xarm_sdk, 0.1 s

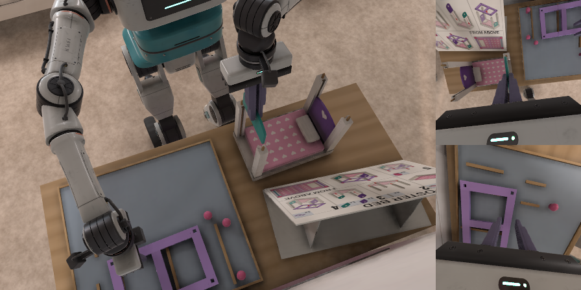R 640 -342 64, 0 1 -100, -100 4 0, 38. L 508 29 273, 17 -1 -99, -6 -100 0, 5. Base. Camera 823 -191 963, -37 15 -92, 41 91 -1
right.set_servo_cartesian([640.3, -341.6, 63.6, 180.0, 0.6, -92.2])
right.set_gripper_position(249)
left.set_servo_cartesian([507.7, 29.2, 272.5, -179.8, -9.7, -3.5])
left.set_gripper_position(33)
base.move(0.0, 0.0, 0.0)

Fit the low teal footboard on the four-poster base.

right.set_servo_cartesian([641.8, -342.8, 61.8, 180.2, 0.0, -92.2])
left.set_gripper_position(0)
base.move(-0.1, -0.1, 0.0)
